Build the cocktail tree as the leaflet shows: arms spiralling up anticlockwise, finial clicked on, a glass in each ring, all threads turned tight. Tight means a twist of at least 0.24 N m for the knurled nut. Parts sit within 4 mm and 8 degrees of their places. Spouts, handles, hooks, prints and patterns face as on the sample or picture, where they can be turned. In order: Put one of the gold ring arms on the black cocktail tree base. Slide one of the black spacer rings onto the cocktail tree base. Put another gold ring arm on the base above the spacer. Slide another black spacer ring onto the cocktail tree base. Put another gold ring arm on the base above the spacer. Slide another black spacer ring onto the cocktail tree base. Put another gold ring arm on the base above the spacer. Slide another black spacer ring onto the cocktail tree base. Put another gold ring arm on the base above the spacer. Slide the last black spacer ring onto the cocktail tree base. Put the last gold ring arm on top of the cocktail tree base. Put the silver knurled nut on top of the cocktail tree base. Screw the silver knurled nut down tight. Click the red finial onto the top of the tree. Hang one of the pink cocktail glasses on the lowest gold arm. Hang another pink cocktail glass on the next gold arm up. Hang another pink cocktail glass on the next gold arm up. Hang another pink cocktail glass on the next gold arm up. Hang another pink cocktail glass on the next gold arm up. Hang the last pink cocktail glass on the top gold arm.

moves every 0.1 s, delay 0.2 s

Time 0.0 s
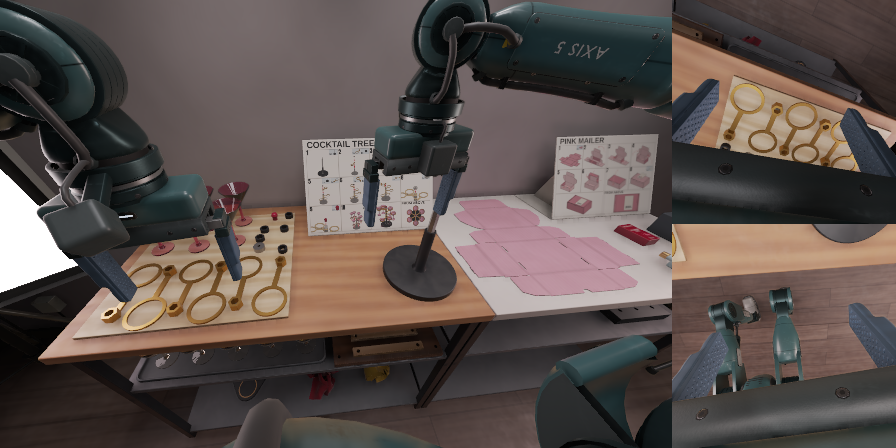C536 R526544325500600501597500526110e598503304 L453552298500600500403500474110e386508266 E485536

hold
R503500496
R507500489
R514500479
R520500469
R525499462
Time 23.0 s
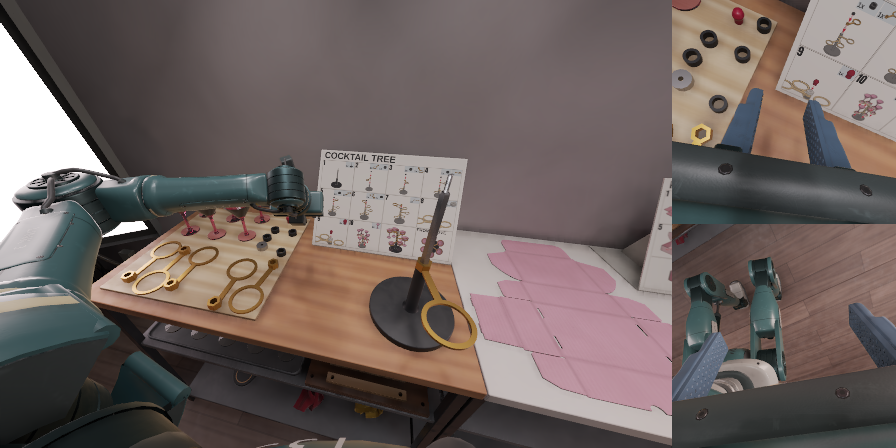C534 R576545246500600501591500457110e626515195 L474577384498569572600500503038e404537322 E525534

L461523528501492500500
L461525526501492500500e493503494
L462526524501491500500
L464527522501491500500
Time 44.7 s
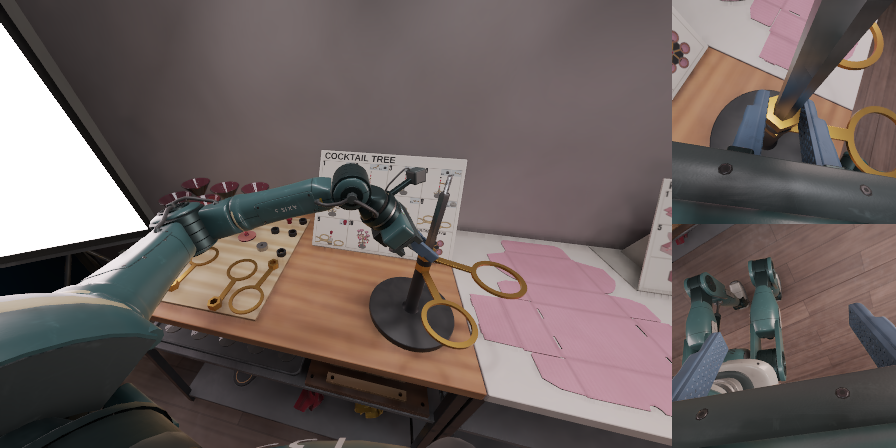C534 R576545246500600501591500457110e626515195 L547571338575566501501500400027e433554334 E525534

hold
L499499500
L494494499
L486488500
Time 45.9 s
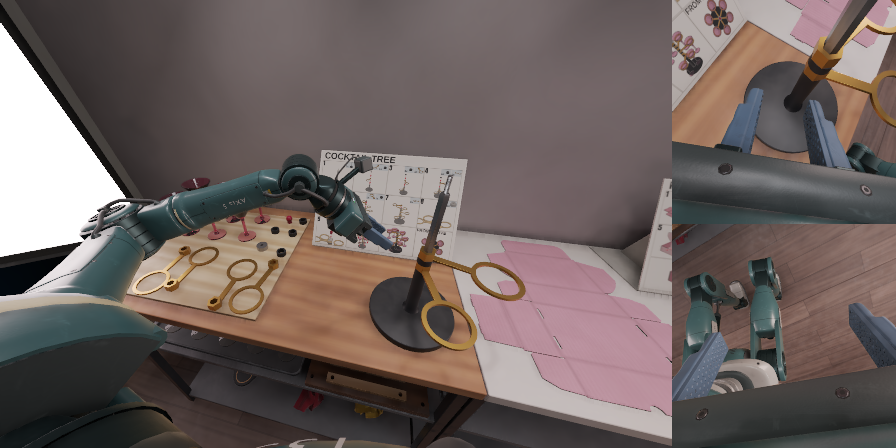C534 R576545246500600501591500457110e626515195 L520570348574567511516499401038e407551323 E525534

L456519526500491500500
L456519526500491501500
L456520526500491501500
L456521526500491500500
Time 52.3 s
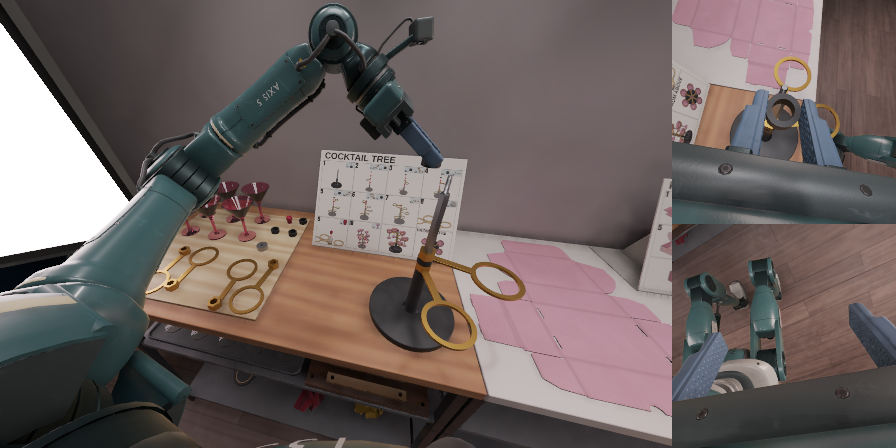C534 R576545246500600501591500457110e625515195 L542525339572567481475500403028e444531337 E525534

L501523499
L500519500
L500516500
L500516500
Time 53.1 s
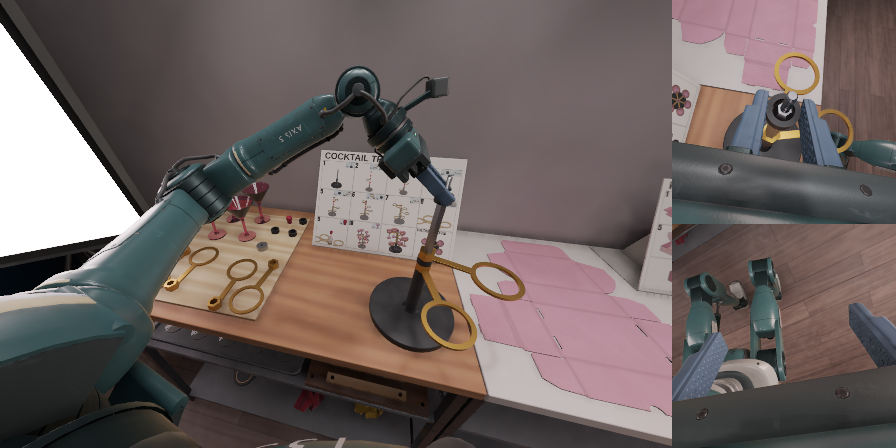C534 R576545246500600501591500457110e625515195 L547543337572567482475500403028e440540337 E525534

L500542500
L499535500
L500525500
L500515500
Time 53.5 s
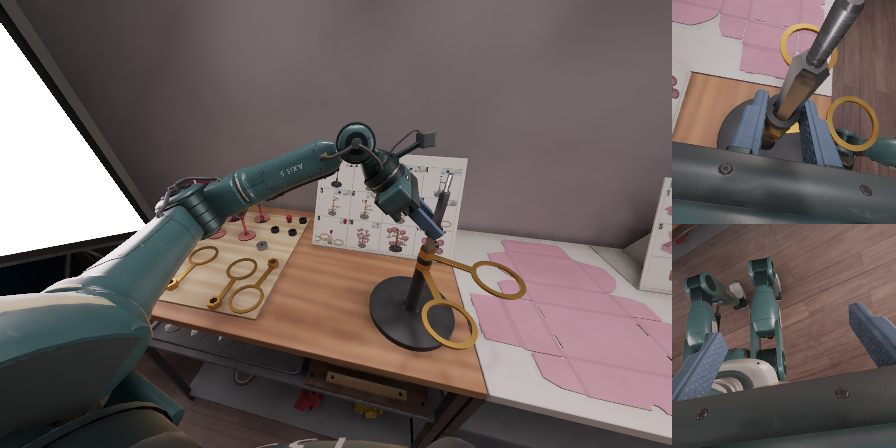C534 R576544246500600501591500457110e625514195 L547561337572567482475500403028e437549336 E525534

L500507500
hold
hold
L500502500499500500510
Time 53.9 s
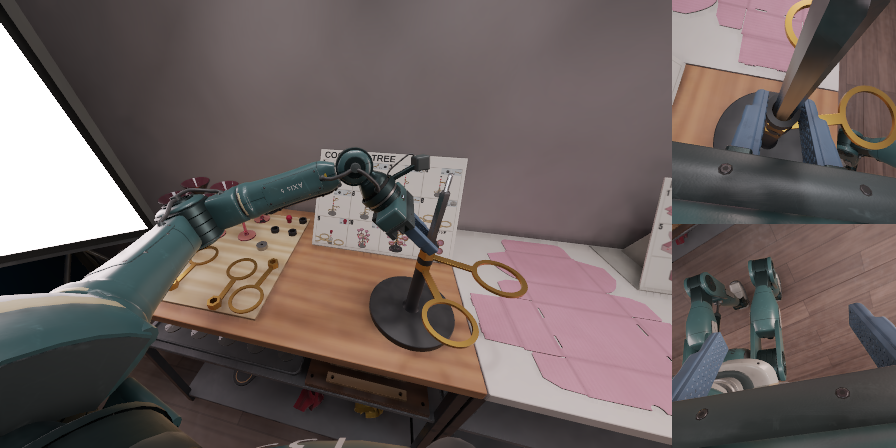C534 R576544246500600501591500457110e625514195 L547567338572567482475500403028e436551335 E525534

L499501500500500500509
L500502500500500501500
L500499500
L494494502
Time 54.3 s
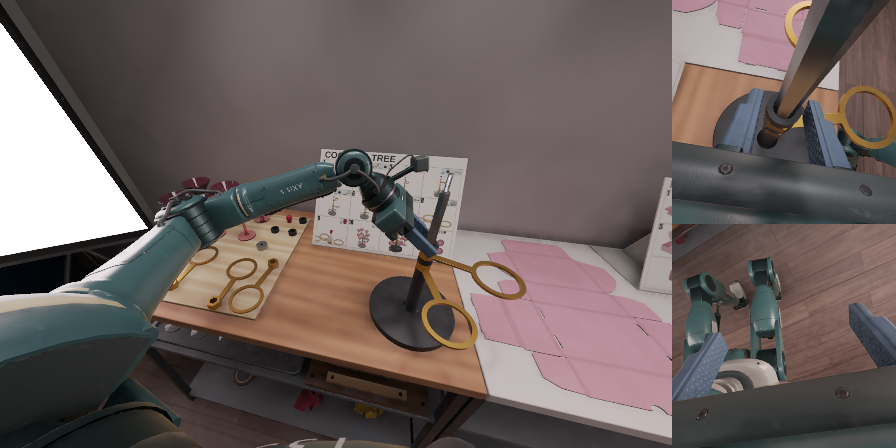C534 R576544246500600501591500457110e625514195 L546567337572567481475500403037e436551335 E525534

L486488504500499500500
L477484506500498500500
L470485507500496500500
L460491509500493500500
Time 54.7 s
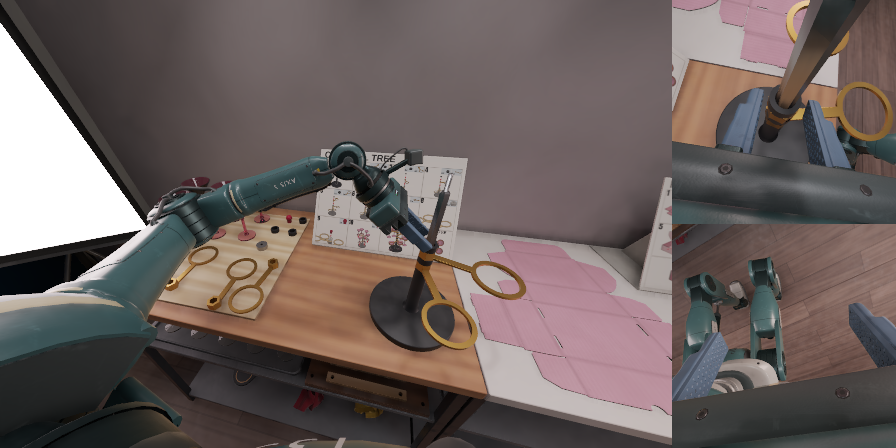C534 R576544246500600501591500457110e625514195 L541563339572567483477500403037e431549335 E525534

L452498510500492500500
L450502510500492500500
L449504510500492501500e453492474
L449505510500491501500
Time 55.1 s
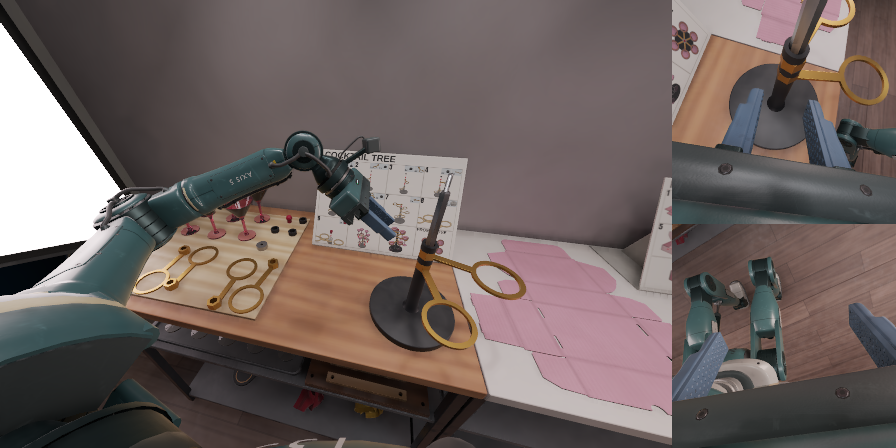C534 R576544246500600501591500457110e625514195 L521561343574567491488500401037e412548327 E525534

L449506510500491500500
L449506510500491500500
L450506509500491501500
L449508508499491501500
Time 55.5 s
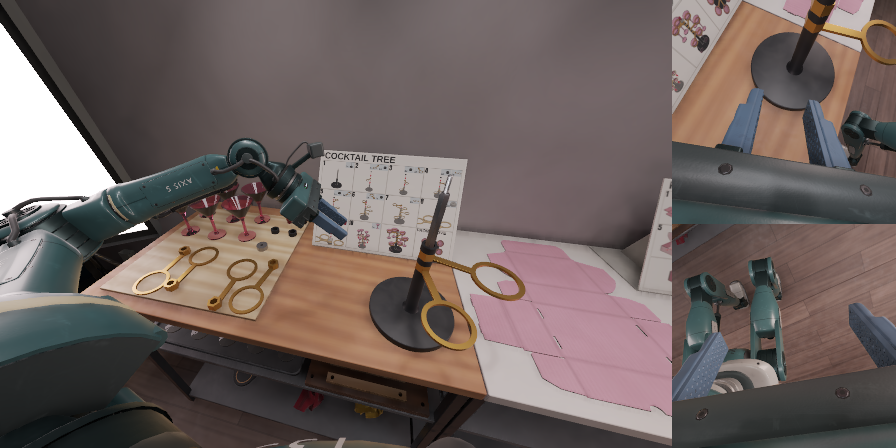C534 R576545246500600501591500457110e626515195 L498564348574567502502500400037e393544313 E525534

L450509508499491500500
L449511507500490500500
L448512506500490500500
L449513505500490501500
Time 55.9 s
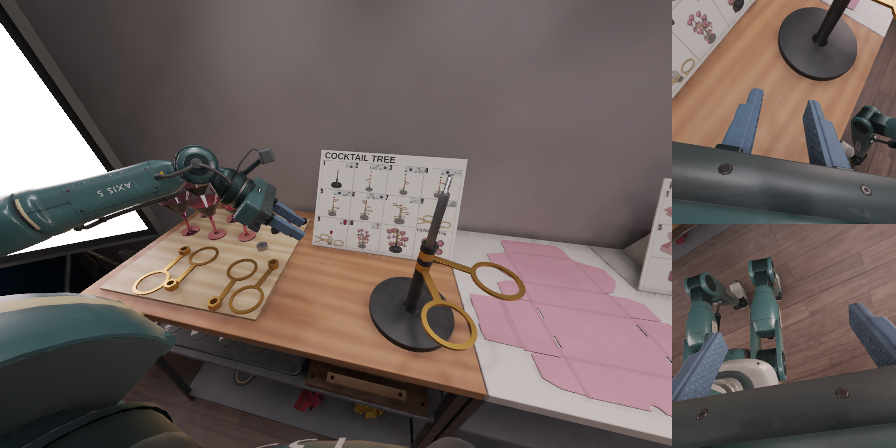C534 R576545246500600501591500457110e626515195 L475568351573568512517500401037e380535294 E525534

L450514505500490501500
L450515504500490500500e492488466
L450517504500490500500
L451518502500490500500
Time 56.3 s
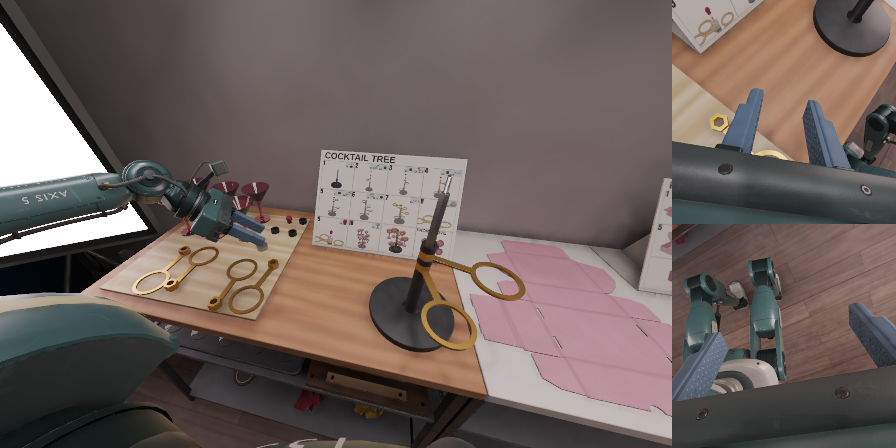C534 R576545246500600501591500457110e625515195 L452574353570568523532500405037e375527277 E525534

L451519501500489501500
L451519500500489501500
L451520500500489500500
L451521500500489500500
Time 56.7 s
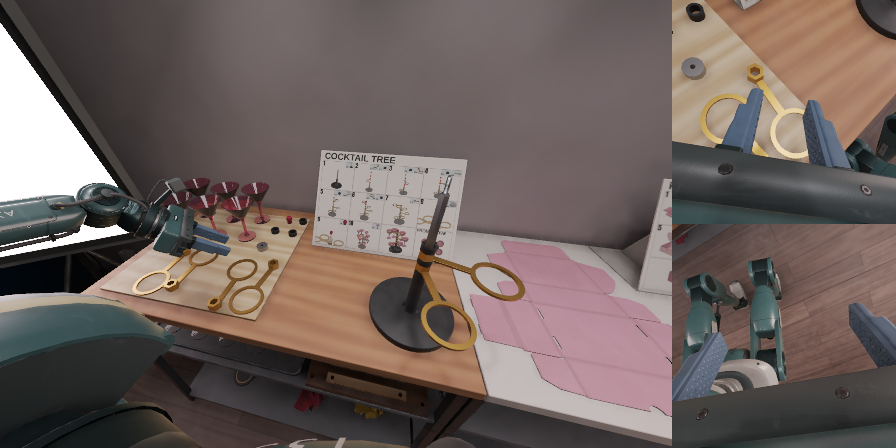C534 R576545246500600501591500457110e626515195 L430582354565568535547500412037e373525266 E525534

L451521500500489500500
L451520500500488500500
L451520499500488500500
L453520499500489500500e499510490
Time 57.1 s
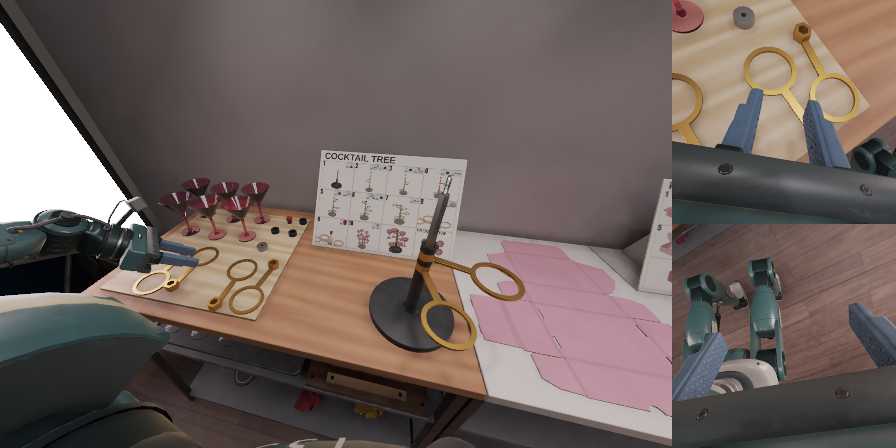C534 R576545246500600501591500457110e626515195 L406592353557567547564500423037e373526259 E525534

L456519499500489500500e499511492
L466514499500492500500e499510496
L477509499500495500500
L489505500500497501500
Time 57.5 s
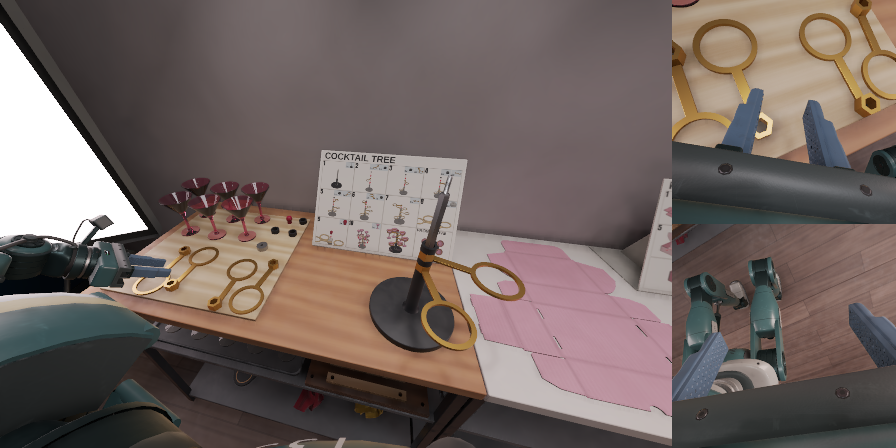C534 R576545246500600501591500457110e626515195 L390599353551567554573499432037e373531256 E525534

hold
hold
hold
L501509502
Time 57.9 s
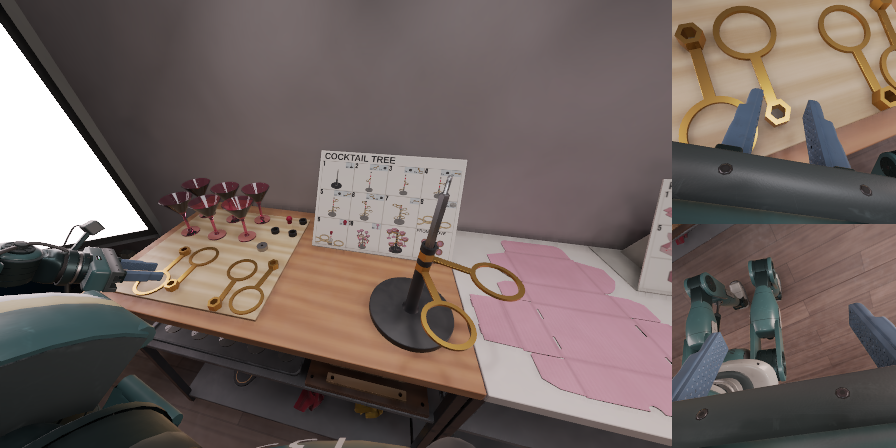C534 R576545246500600501591500457110e626515195 L387600353549567556575500434037e372531256 E525534

L503519504
L505523505
L505524504
L503521504
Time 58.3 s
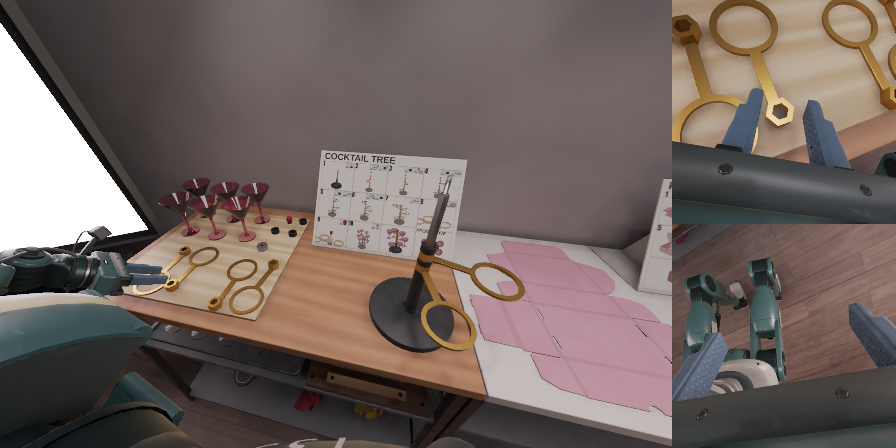C534 R576545246500600501591500457110e626515195 L388607354549567555575500434037e372534259 E525534

L502516503500500500463
L501508501
hold
hold
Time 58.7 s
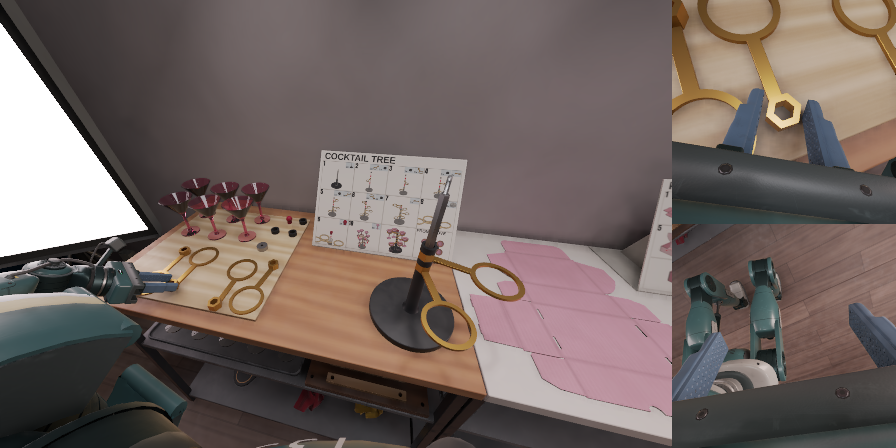C534 R576545246500600501591500457110e626515195 L389614355549567555575500434027e372538262 E525534

L501500500
hold
hold
hold
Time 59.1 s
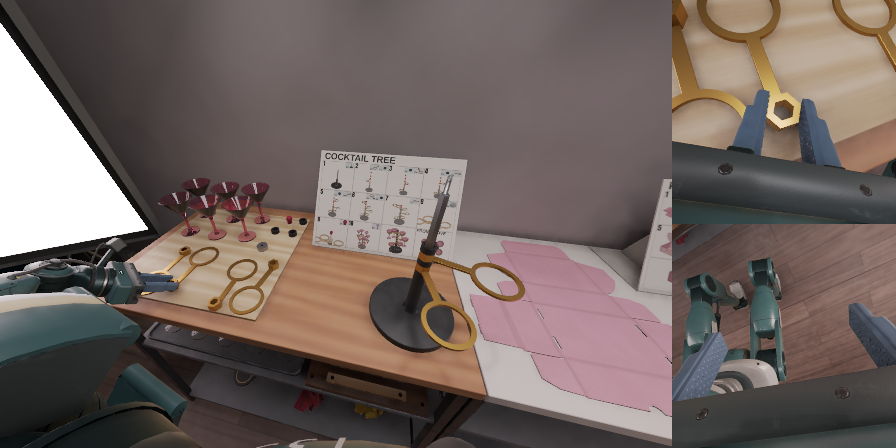C534 R576545246500600501591500457110e626515195 L390614355549567556575500434027e372538262 E525534

L500491500
L501481500500501500500
L510474499500505500500
L520470499500509500500
L531467500500511500500
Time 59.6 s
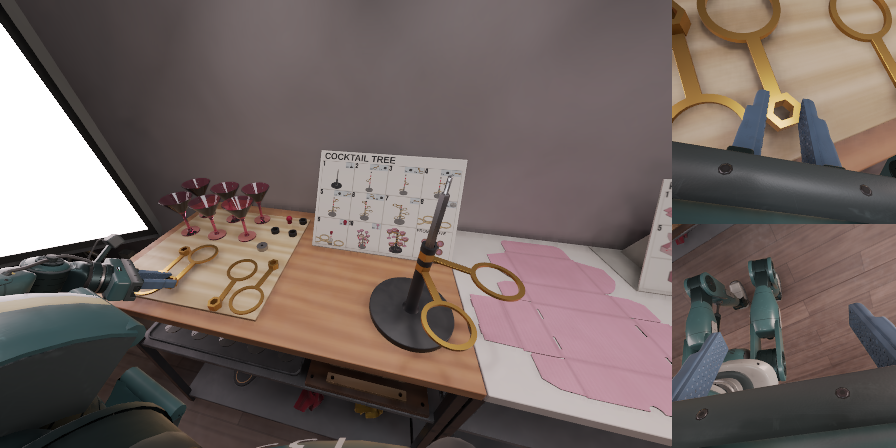C534 R576545246500600501591500457110e626515195 L390609355550567554574500432027e372534261 E525534

L540466501500512499500
L544466500501512499500
L545466500501512499500
L544467500500511499500
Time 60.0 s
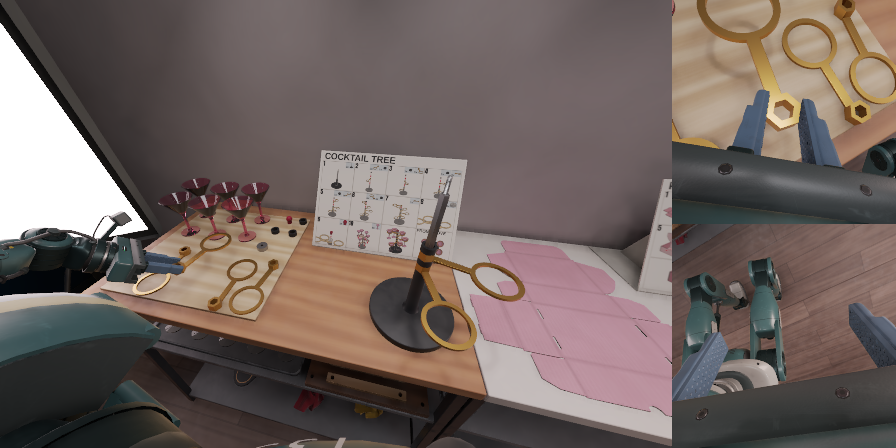C534 R576545246500600501591500457110e626515195 L405594355559567545561500421027e373528261 E525534

L545468499500511500500e501498510
L544470498500511500500
L546469498501510499500
L547471497501509499500
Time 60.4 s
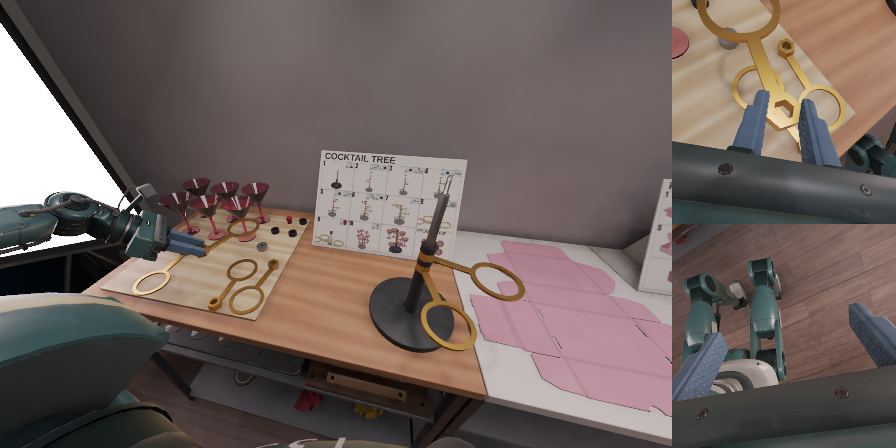C534 R576545246500600501591500457110e626515195 L425580355565568534547500412027e373526266 E525534

L546472496500509499500
L546473495500509499500
L547473494500508499500
L548474494500508499500
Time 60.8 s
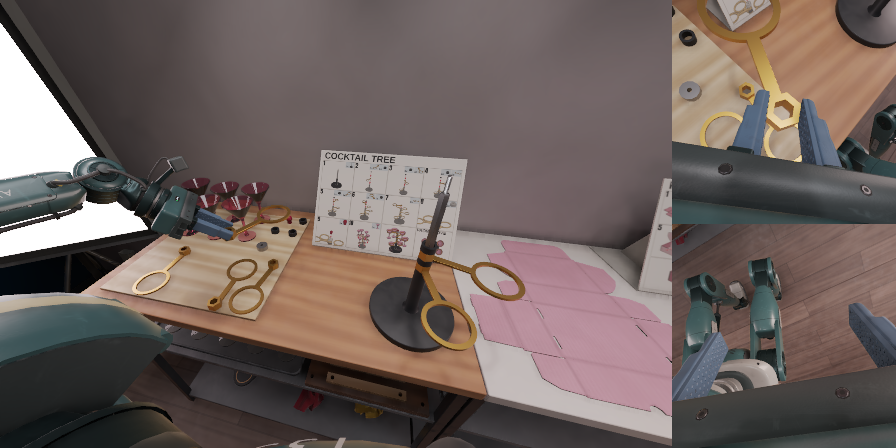C534 R576545246500600501591500457110e626515195 L448566353570567523532500405027e374527274 E525534

L548475494500508500500
L548476493501507500500
L548476492501506499500
L548476492500506499500
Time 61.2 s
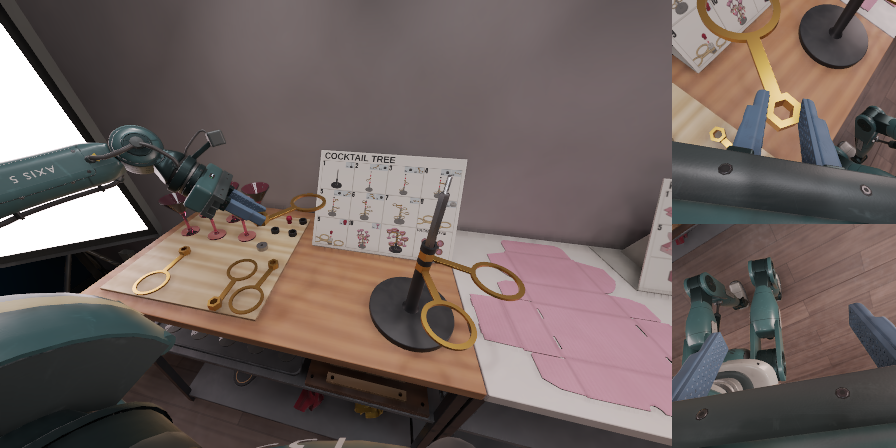C534 R576545246500600501591500457110e626515195 L467556351572568516522500402027e378533290 E525534

L548477492500505499500e528517548
L549476492500505499500e533511546
L548476491500505499500
L548477491500504499500
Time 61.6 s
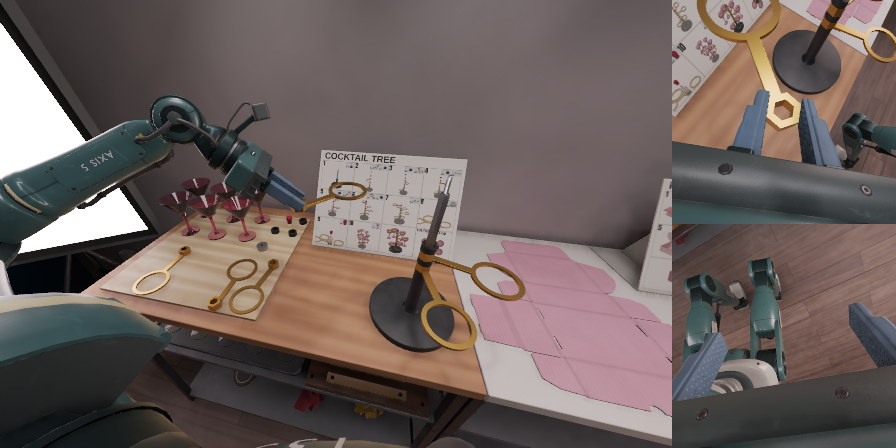C534 R576545246500600501591500457110e626515195 L488546347573567510513500401027e391540310 E525534

L548477491500504499500
L547476490500503499500
L547475490500503500500
L545476490
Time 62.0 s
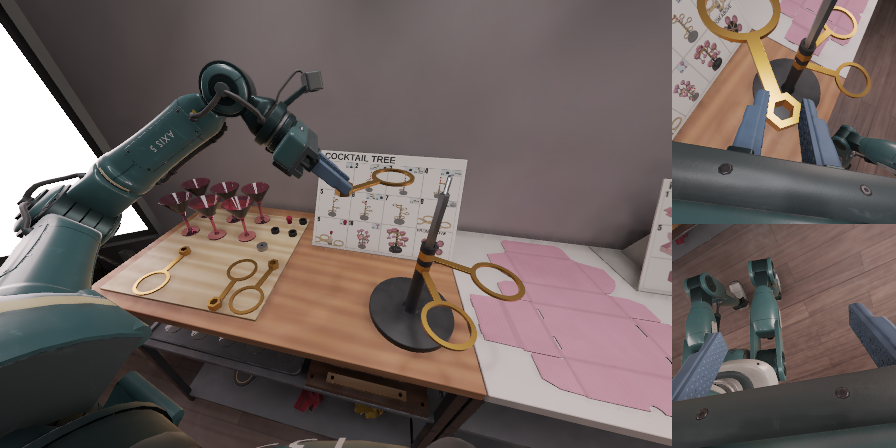C534 R576545246500600501591500457110e626515195 L510535343574567505507499400027e411539327 E525534

L542477489500502499500
L532481491
L521487494
L509493497
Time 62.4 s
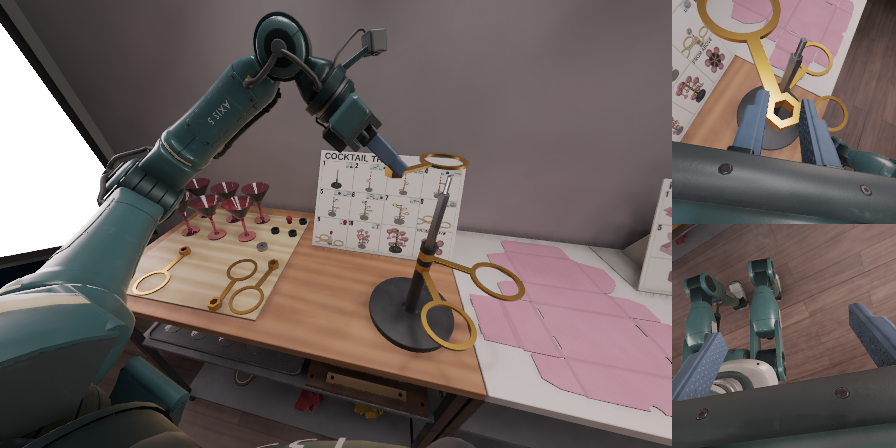C534 R576545246500600501591500457110e625515195 L529525339574567502504499400027e430533335 E525534

hold
L500499500
L500500500
L502500500
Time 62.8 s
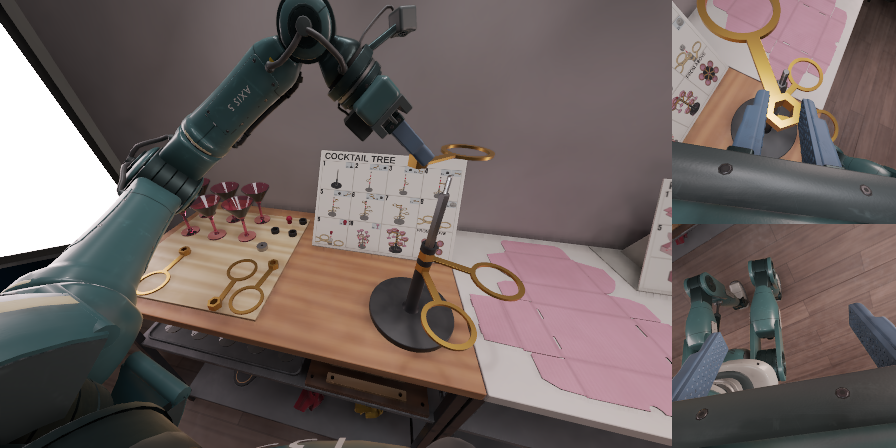C534 R576545246500600501591500457110e626515195 L532523338574567502504499400027e432532335 E525534

L508501501
L517502501
L528503501501501500500
L533506501
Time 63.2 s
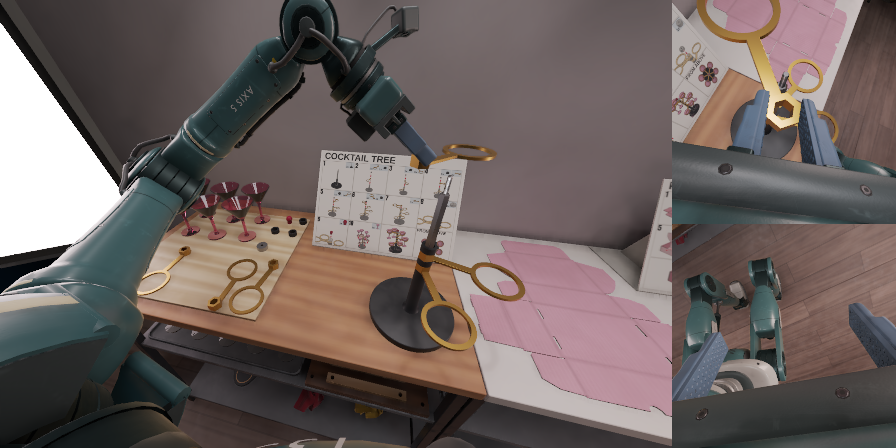C534 R576545246500600501591500457110e626515195 L535523338574567502504499400027e436531336 E525534

L524514500
L510522500
L502522500
L500519500
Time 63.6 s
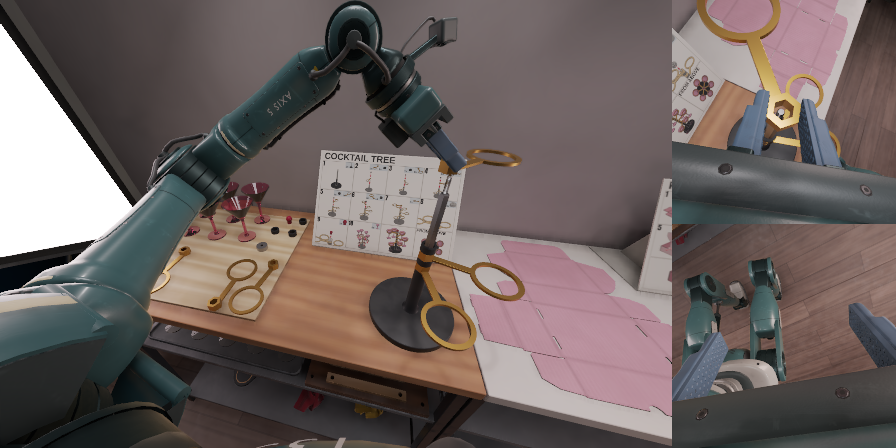C534 R576545246500600501591500457110e625515195 L546529338574567502503500400027e443533337 E525534

L500516500
L500515500
L499519500
L500527500
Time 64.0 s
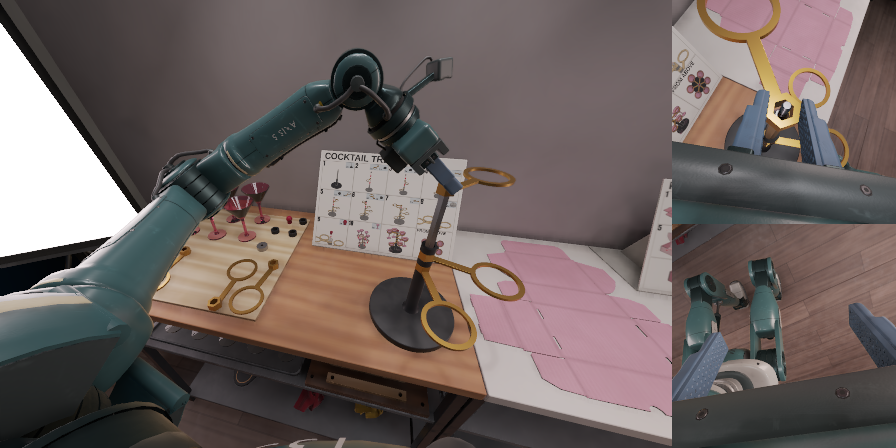C534 R576545246500600501591500457110e626515195 L547536338574567502503500400027e441537337 E525534

L500535500
L500542500e489519497
L500539500
L500532500
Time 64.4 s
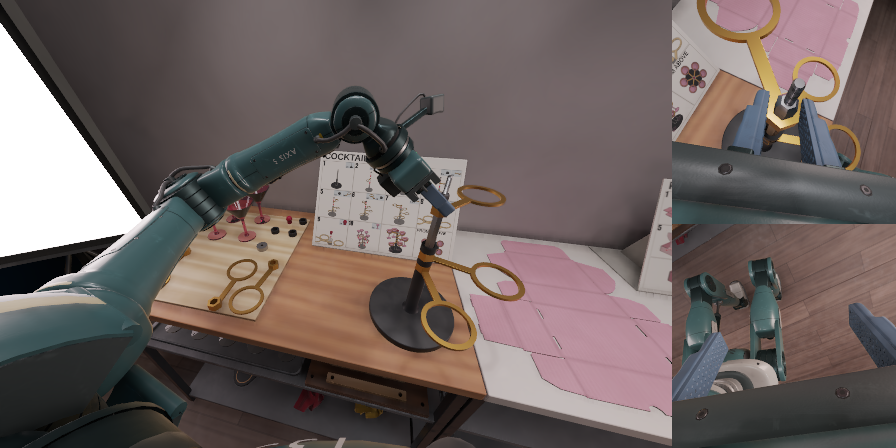C534 R576545246500600501591500457110e626515195 L547550338574567502503500400027e437545336 E525534

L500522500
L500514500
L500506500
hold
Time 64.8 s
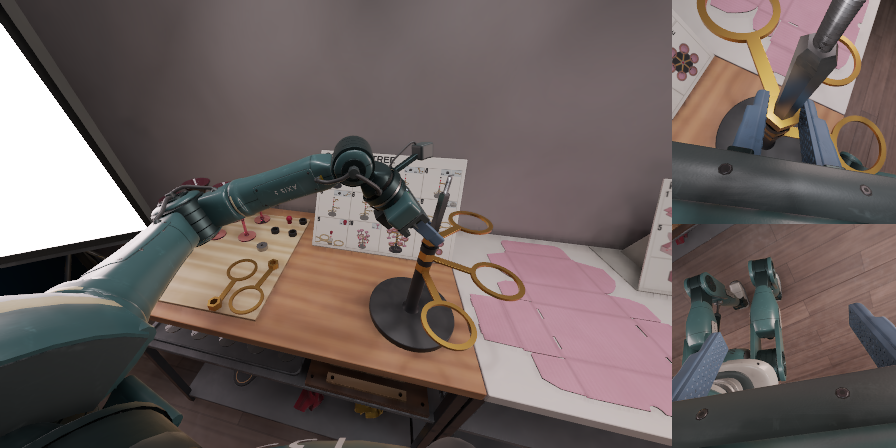C534 R576545246500600501591500457110e626515195 L547562338574567502503500400027e435550335 E525534

L500501500
hold
L500501500500500500511
hold
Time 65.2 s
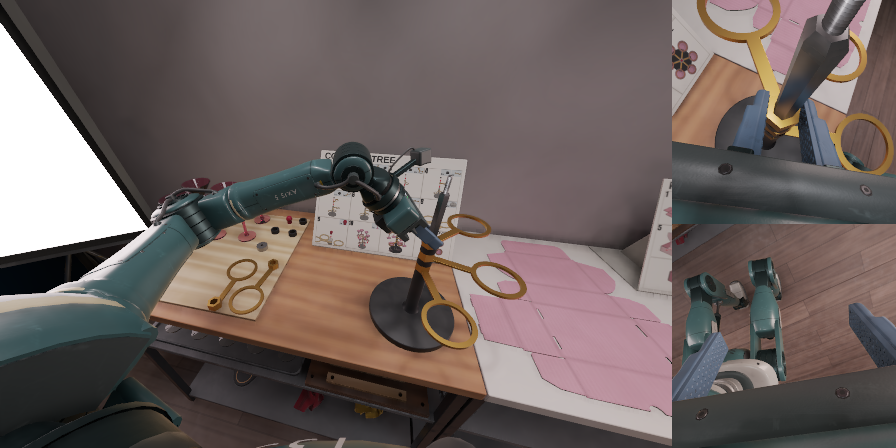C534 R576545246500600501591500457110e626515195 L547563338574567502503500400028e435550335 E525534

L499500500
hold
L499499500
L494494500
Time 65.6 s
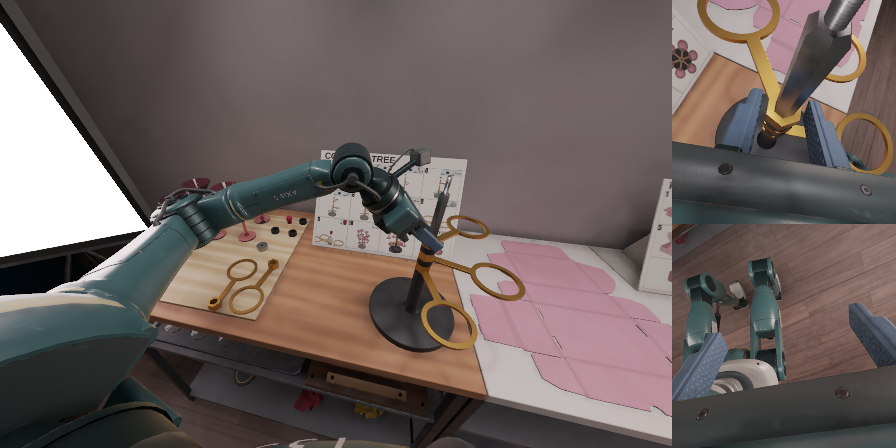C534 R576545246500600501591500457110e626515195 L546563338574567502503500400038e434550335 E525534

L487488500500499500500
L479484503500497500500
L473486508500494500500
L467498518500491500500
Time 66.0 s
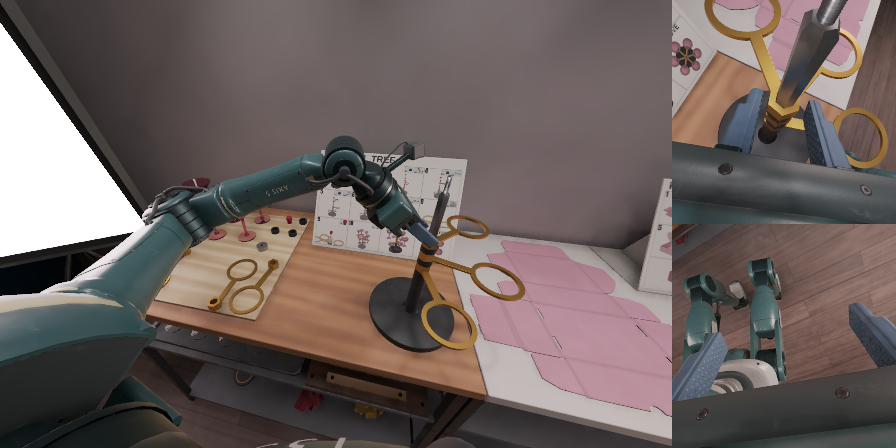C534 R576545246500600501591500457110e626515195 L541559338574567504505500400038e430548334 E525534

L463510527499489500500
L462517533499488500500
L463520535500488500500
L463522536500487500500
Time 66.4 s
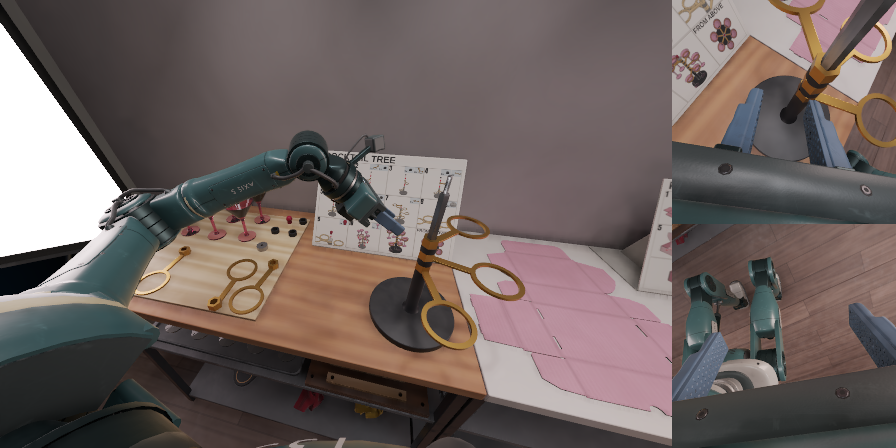C534 R576545246500600501591500457110e626515195 L525561349573567515521500402038e415549329 E525534

L464522535500487500500e473499483
L463522536500487500500e475497483
L463522536500487500500
L463523536500487501500
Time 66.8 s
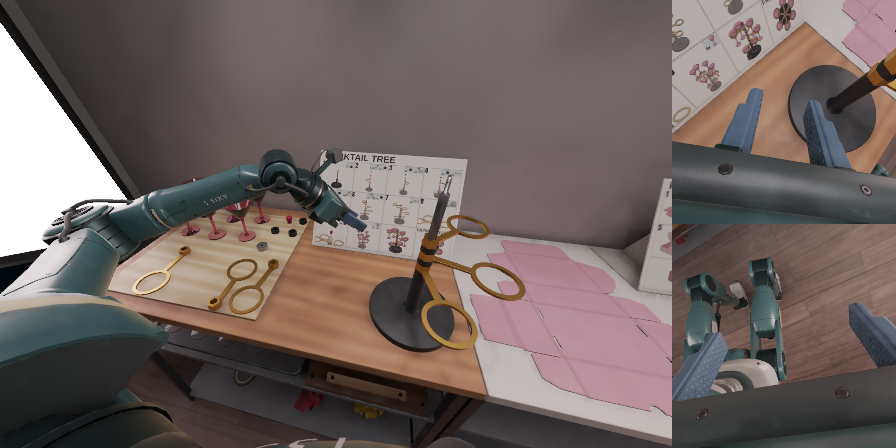C534 R576545246500600501591500457110e626515195 L509571365569567529540499408038e403549321 E525534

L464523536500488501500
L463523536500488500500
L463523535500487500500
L463522535501487500500
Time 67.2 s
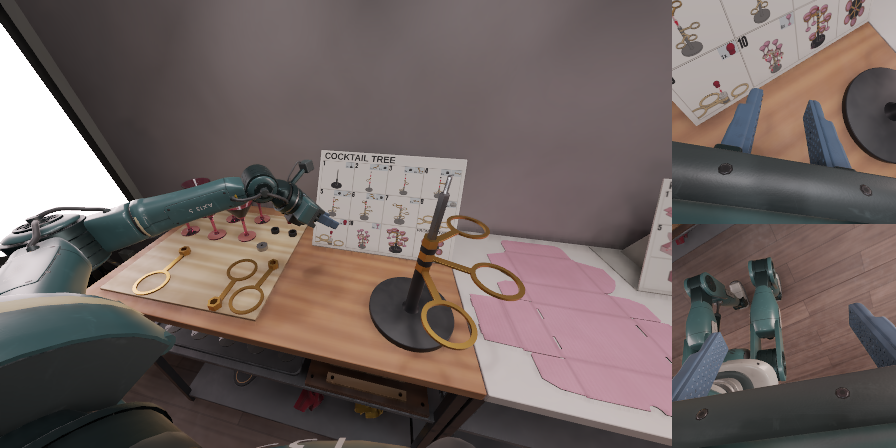C534 R576545246500600501591500457110e625515195 L492581381562567541556499417038e397549316 E525534

L463522535501487500500
L463522535500487500500
L463522535500487500500
L464522534500488500500
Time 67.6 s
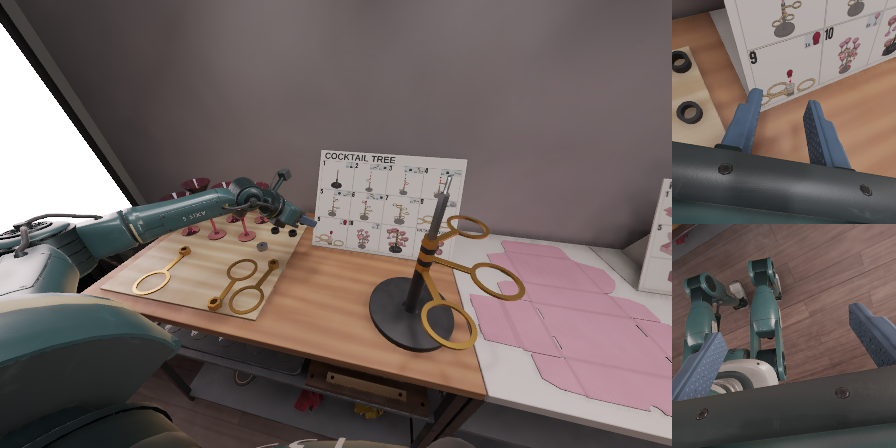C534 R576545246500600501591500457110e626515195 L476591396552567553571500430038e395551313 E525534

L467520531500489500500
L473516524500491501500
L482510516500494501500
L492504508500497500500
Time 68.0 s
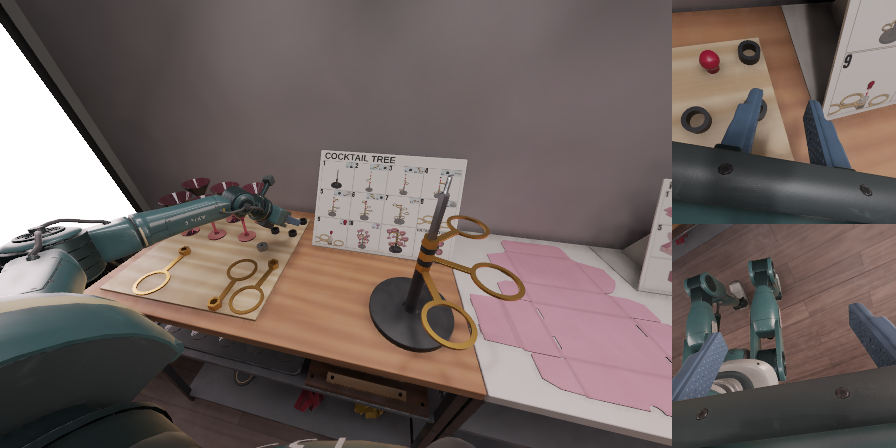C534 R576545246500600501591500457110e626515195 L461600410543567560582500443038e397553314 E525534

hold
L500500500
L500500500
L500501500
L501506501
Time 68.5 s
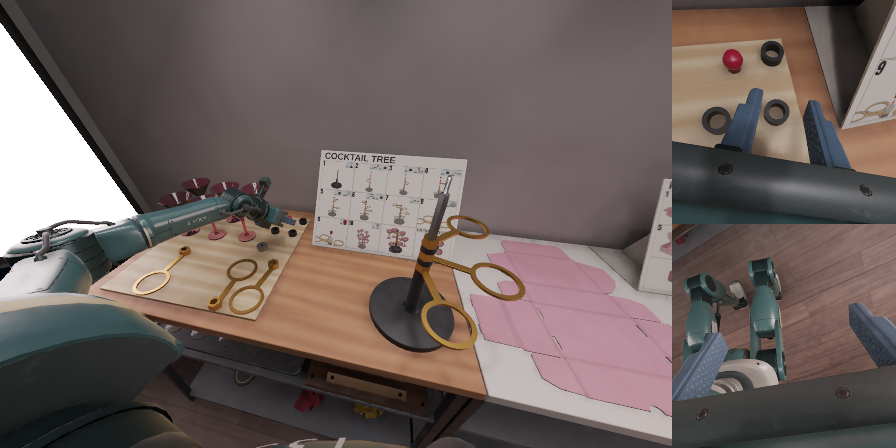C534 R576545246500600501591500457110e626515195 L459601412541567562583500445038e397554315 E525534

L502512503e504501503
L503518504
L503522505
L503521504500499500500
